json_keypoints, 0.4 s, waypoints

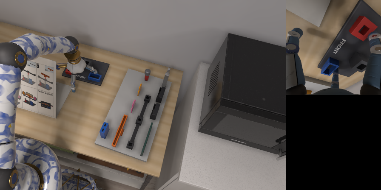R 625 47 29, 1 0 -100, 100 1 1, 142, tips 0 -82 147, 71 49 145, -71 51 144. Base. Camera 61 -369 1018, 49 6 -87, 26 -96 8
{"arm": {"points": [623.2, 47.0, 149.2, 543.9, 46.3, 28.0, 706.0, 47.2, 30.4], "thumb": [0.0, -82.1, 146.5], "index": [70.8, 48.9, 144.6], "middle": [-71.0, 51.0, 144.1]}, "base": [0.0, 0.0, 0.000]}

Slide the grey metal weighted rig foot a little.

{"arm": {"points": [628.1, 46.5, 181.3, 551.3, 45.6, 60.5, 707.4, 46.6, 62.1], "thumb": [0.0, -81.8, 146.7], "index": [68.1, 26.4, 148.8], "middle": [-68.0, 25.2, 148.8]}, "base": [-0.4, 0.0, 0.000]}
